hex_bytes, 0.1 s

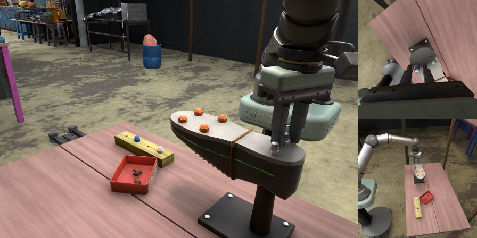R 188 215 426, 0 100 0, -92 0 -40, 27. Base. Camera 430, 1 40 92, 100 -2 0

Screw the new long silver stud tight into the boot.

8008008008017FD57CC16800800800
